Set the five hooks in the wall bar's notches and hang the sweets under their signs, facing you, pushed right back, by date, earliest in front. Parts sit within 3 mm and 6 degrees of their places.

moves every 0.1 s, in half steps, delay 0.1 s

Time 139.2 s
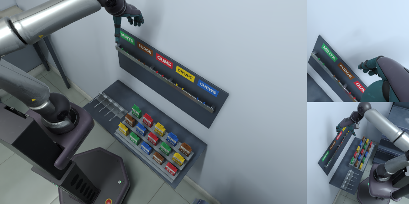C556 R479629413500600500542500591096t515488623i521606624m504606625r487607622l472604602e396595343

hold
B496499500
B485497500
B471494500
B458492500
B448490500
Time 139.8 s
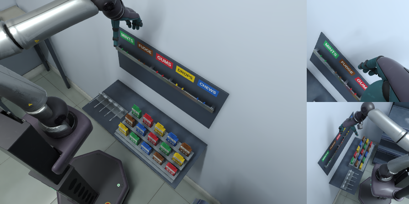C556 R477629406500600500542500591096t515488623i521606624m504606625r487607622l472604602e395595336

B442488500
B441488500
B444489500
B450490500
R500500503 B459491500
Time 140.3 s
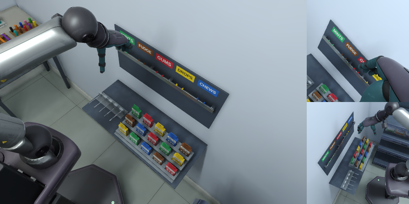C556 R470629374500600500542500591096t515488623i521606624m504606625r487607622l472604602e388595307

B471494500
B485497500
R503502509
hold
hold
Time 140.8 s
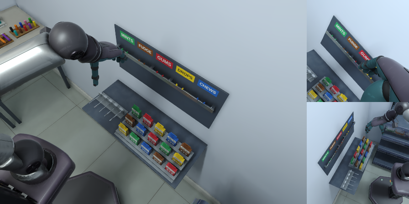C556 R467629364500600500542500591096t515488623i521606624m504606625r487607622l472604602e385595293

hold
hold
hold
hold
hold
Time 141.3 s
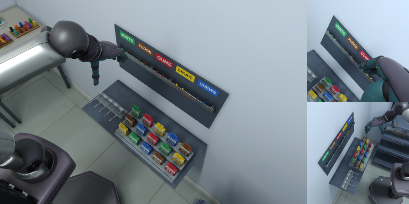C556 R467629364500600500542500591096t515488623i521606624m504606625r487607622l472604602e385595294

hold
R501502499
R506508497499498499500
R513516496497496497500
R519526493494492497500e504496518
R526536492493490496500e505494528
R533548488492488494500e508494534
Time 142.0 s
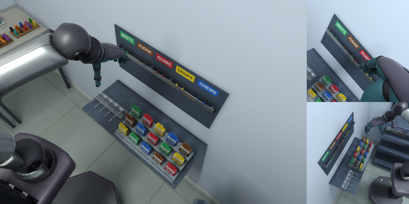C556 R469631363501600499540501592096t515488623i521606624m504606625r487607622l472604602e385594294

R539558482490486493500e513494534
R544566477489484494500e519494537
R549574470489484494500e525494537
R553582463490482496500e532494539
R553590455492480494500e537494536
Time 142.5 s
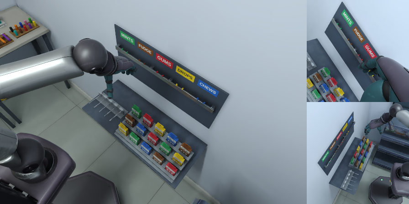C556 R477643360506599492531506595096t515488623i521606624m504606625r487607622l472604602e388593302

R554594446494480494500e542496532
R552600439494480494500
R551602432497480494500
R547602428499482493500
R540600423502482493500e556500504
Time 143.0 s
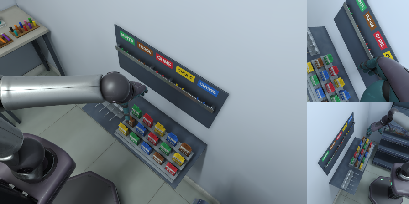C556 R488663349511599488517510598096t515488623i521606624m504606625r487607622l472604602e397592308

R533596422503484492500e557502493
R527594419506486492500e556504483
R522590418507486490500e554506476
R516582424507488490500e547508471
R509574431507490487500e542508468
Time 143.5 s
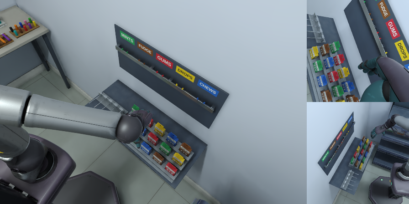C556 R496683333517598492506507600096t515488623i521606624m504606625r487607622l472604602e409593307

R504566435507492487500e535508467
R500556442507494487500e529506467
R498548449506496489500e523506467
R498542458504498490500e519506468
R498532466503498492500e515506472
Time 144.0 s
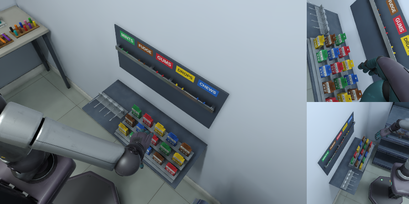C556 R498696320526597499501501600096t515488623i521606624m504606625r487607622l472604602e417594301

R496524473504498493500e509506478
R496516482e505504485
hold
R499504496
hold
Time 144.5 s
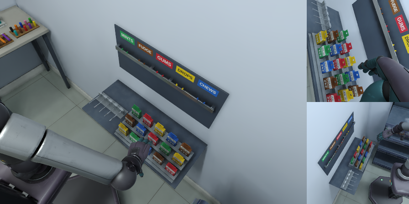C556 R497701315530595502500498600096t515488623i521606624m504606625r487607622l472604602e419596296

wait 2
Rm500499500
R499500501499500499500i498500500m500488501r500494501l500499500
Ri496500500m500457488r500467498l502482507
Ri495500500m502442464r502438474l505451500
Rm502455454r502444453l507437475
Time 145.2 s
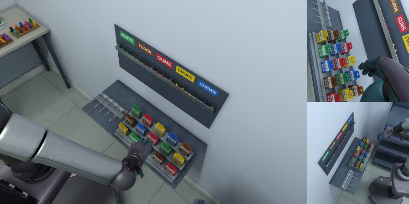C556 R498702315531595501500499600095t515488623i519606624m504590625r487597623l472600604e419596296

Ri498500500m502479464r503467451l505454453
Rr502492471l503482460
Rm500498493l500499479
Rm500499495l501500496
Rr500501496l501501496
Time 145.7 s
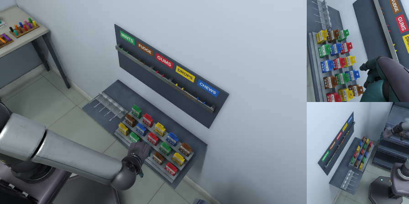C556 R497702315531595501500499600072t515488623i516605624m506544578r490539570l478538563e419596296

R501500504501504501500
R507502513503512503500r500500498l500500499
R514506526506520506500r500500499l500500499
R520510539507530507500
R523516550510540510500
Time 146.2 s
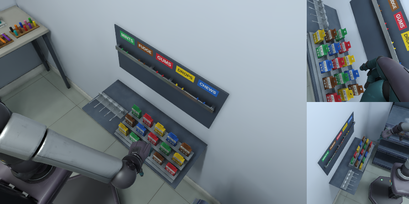C556 R498702317529596501505497600071t515488623i516605624m506543574r490540567l479539560e419596296

R525518561512552516500
R525522570515562519500
R524526577519572523500
R518532580521582527500e521502527
R509538579522590529500e522502532
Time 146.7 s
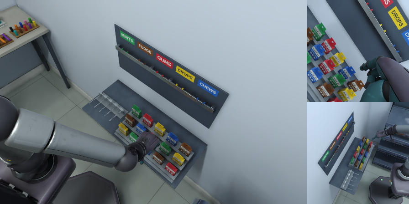C556 R503706329518598501542492590071t515488623i516605624m506543574r490540566l479539559e423596298

R498542579522596532500
R486546575522602534500
R471550571522606534500
R457550568519606532500e519506546
R443546571515604527500e516506551
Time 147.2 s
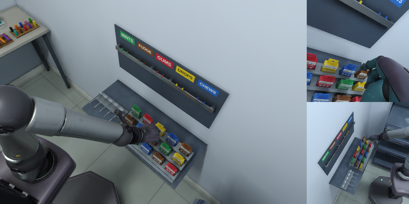C556 R502716346498599512591497541071t515488623i516605624m506543574r490540566l479539559e428597306

R432538576511596520500
R420528584508586512500
R412516590507572504500
R406504595507560496500
R403494595509550492500
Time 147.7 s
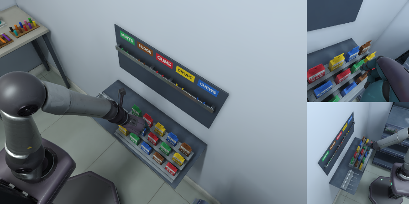C556 R488723363496597524596510476071t515488623i516605624m506543574r490540566l479539559e430598317

R402488588509542489500
R402482577510536485500
R405478566510530485500
R410478553512526483500e488506542
R418478539510522485500e489506535
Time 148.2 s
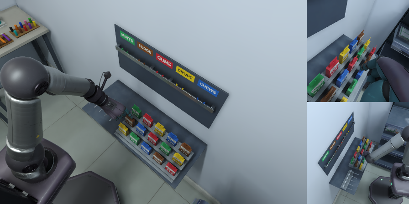C556 R469721382512595529585505448071t515488623i516605624m506543574r490540566l479539559e428600329

R429480529510518485500e491506531
R440482521507514487500
R453484514507510490500
R466488508506508494500
R480492502504504496500
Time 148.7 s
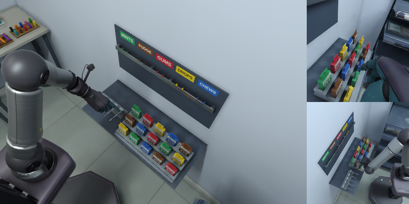C556 R454717388526591533578500437071t515488623i516605624m506543574r490540566l479539559e426601335

hold
R499498499
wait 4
R502498496
hold
hold
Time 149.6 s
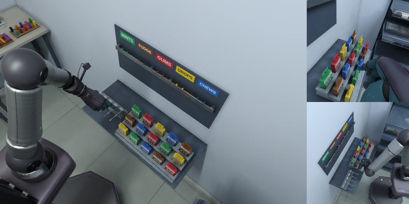C556 R452716389528590534577500436071t515488623i516605624m506543574r490540566l479539559e425601336

hold
R496508507499500501500t500504501i500496501
R490520521497500503500t500512501i499489501
R479540545496500504500t500511501i500488501
R470558564494500506500t500512499i500486495
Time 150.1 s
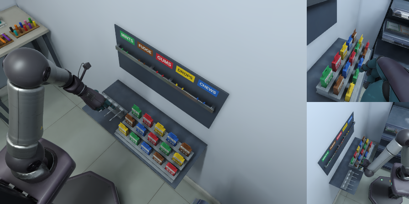C556 R451718391527590533577500436060t515495624i515598625m506543574r490540566l479539559e426602338

R466570577493500507500t500510494i500487488
R464576584491500508500t500512487i501487483
R463576585491500508500t501512484i501489487
R461576587490500507500t501511487i501490493
R460576585490500507500t501512493i500497498
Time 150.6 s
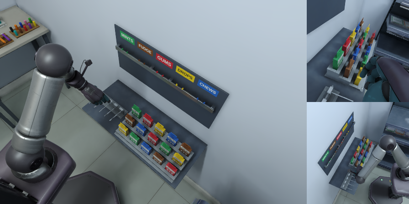C556 R444732408523594527577500436031t516514611i516576608m506543574r490540566l479539559e432615358

R461578587491500508500i500495500
R463578585491500508500t500504499i501493499m500500499r500500499
R463578585491500508500t500499500i501497500m500500501
R463578585491500508500t500499500i500499500m500500501l500500501
R461578587491500508500t500501500
